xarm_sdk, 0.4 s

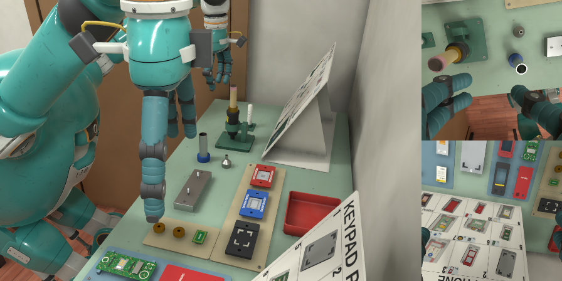R 491 -490 357, 0 0 -100, 0 100 0, 126, tips 0 -75 146, 12 74 147, -12 74 147. L 498 115 226, 2 2 -100, -40 -92 -3, 40, tips 0 29 145, 12 -28 146, -12 -28 146. Base. Camera 563 -793 552, -8 87 -49, 100 9 -1
right.set_servo_cartesian([490.8, -489.8, 356.8, 180.0, 0.0, -180.0])
right.set_gripper_position(850)
right.move_thumb(0.0, -74.9, 145.6)
right.move_index(11.5, 73.7, 146.7)
right.move_middle(-11.5, 73.6, 146.7)
left.set_servo_cartesian([497.8, 114.7, 225.9, -178.4, -0.5, -23.4])
left.set_gripper_position(269)
left.move_thumb(0.0, 28.8, 145.1)
left.move_index(11.5, -28.2, 146.3)
left.move_middle(-11.5, -28.3, 146.3)
base.move(0.0, 0.0, 0.0)

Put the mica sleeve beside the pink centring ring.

right.set_servo_cartesian([491.1, -489.7, 356.9, 180.0, 0.0, -180.0])
left.set_servo_cartesian([538.8, 170.3, 227.4, -179.3, -0.1, -22.9])
left.set_gripper_position(268)
left.move_thumb(0.0, 28.6, 145.1)
left.move_index(11.5, -28.5, 146.2)
left.move_middle(-11.5, -28.6, 146.2)
base.move(-0.1, 0.1, 0.0)
